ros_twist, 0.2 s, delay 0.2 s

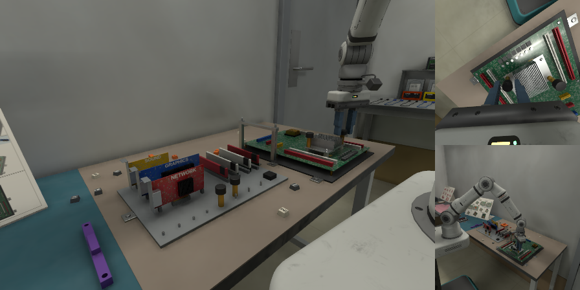R 439 -409 79, 0 0 -100, 34 94 0, 31. Base. Camera 83 274 268, 81 -50 -32, -54 -84 -3

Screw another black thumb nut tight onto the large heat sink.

twist: {linear: {x: 0.000, y: 0.000, z: 0.000}, angular: {x: 0.00, y: 0.00, z: 2.23}}
gripper: {position: 0.031}
cmd_vel: {linear: {x: 0.000, y: 0.000}, angular: {z: 0.00}}
